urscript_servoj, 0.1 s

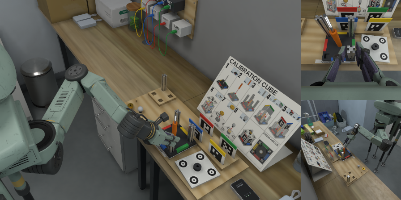R joints -55 96 77 141 121 92 -87, 684 -79 120, 70 2 -71, 4 -100 1, 28. Torso joints 551. Base. Camera 250 -649 985, 37 63 -68, 86 -50 1
servoj([-0.9555, 1.6681, 1.3394, 2.4591, 2.1070, 1.6071, -1.5222])
rq_move(196)
set_torso([0.551])
set_base([0.000, 0.000, 0.0000])

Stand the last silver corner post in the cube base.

servoj([-0.9588, 1.6954, 1.2555, 2.4675, 2.0257, 1.6403, -1.5184])
